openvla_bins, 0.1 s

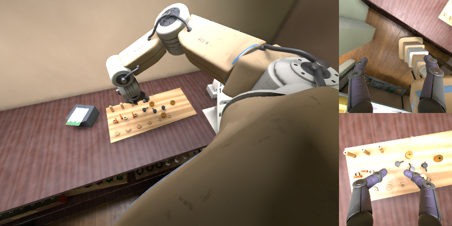R -163 -60 695, -7 15 99, 99 -13 9, 38, tips 0 -28 146, 0 27 147. L -461 176 103, 0 60 80, 67 -60 45, 126, tips 0 75 146, 0 -74 147. Base. Head -48 53. Camera 1469, 0 -60 -80

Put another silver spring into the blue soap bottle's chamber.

110 142 132 128 121 120 76 128 128 128 128 128 128 128 128 128 128 128 128 255 128 128 128 128 128 128 128 128 128 128 128
